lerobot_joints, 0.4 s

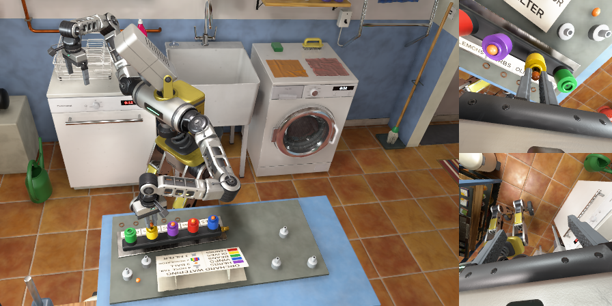R joints 19 133 17 111 -35 104 -152, 251 -316 418, 0 0 -100, 0 -100 0, 110. L joints 61 65 -52 108 -98 104 -69, 412 325 139, 0 0 -100, 95 -30 0, 15. Torso joints 390. Base. Camera 991 1098 1316, -60 -46 -65, -66 75 8
{"right_j1.pos": 18.6, "right_j2.pos": 133.3, "right_j3.pos": 17.3, "right_j4.pos": 111.2, "right_j5.pos": -35.5, "right_j6.pos": 103.9, "right_j7.pos": -152.2, "right_grip.pos": 100, "left_j1.pos": 60.7, "left_j2.pos": 64.6, "left_j3.pos": -51.9, "left_j4.pos": 108.2, "left_j5.pos": -98.3, "left_j6.pos": 104.1, "left_j7.pos": -69.2, "left_grip.pos": 13, "t1.pos": 390.1, "forward.pos": 0.0, "left.pos": 0.0, "turn_left.pos": 0.0}

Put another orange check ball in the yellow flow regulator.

{"right_j1.pos": 18.6, "right_j2.pos": 133.3, "right_j3.pos": 17.3, "right_j4.pos": 111.2, "right_j5.pos": -35.5, "right_j6.pos": 103.9, "right_j7.pos": -152.2, "right_grip.pos": 100, "left_j1.pos": 59.4, "left_j2.pos": 64.7, "left_j3.pos": -52.4, "left_j4.pos": 108.2, "left_j5.pos": -99.3, "left_j6.pos": 102.5, "left_j7.pos": -69.5, "left_grip.pos": 9, "t1.pos": 390.1, "forward.pos": 0.0, "left.pos": 0.0, "turn_left.pos": 0.0}
